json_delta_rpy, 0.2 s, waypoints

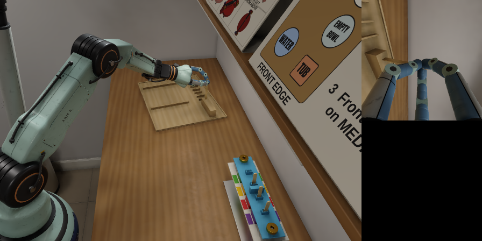R 560 534 134, 91 16 -37, 41 -43 80, 0, tips 0 -7 146, 6 3 146, -8 5 147. Base. Camera 320 -516 756, 10 78 -62, 99 -12 0

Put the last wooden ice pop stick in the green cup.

{"arm": {"position": {"x": -0.1, "y": -0.5, "z": 18.5}, "thumb": {"thumb_x": 0.0, "thumb_y": 8.1, "thumb_z": -4.4}, "index": {"index_x": -10.2, "index_y": -5.6, "index_z": -6.9}, "middle": {"middle_x": 12.8, "middle_y": -7.9, "middle_z": -7.7}}, "base": {"forward": 0.0, "left": 0.1, "turn_left": 0.0}}
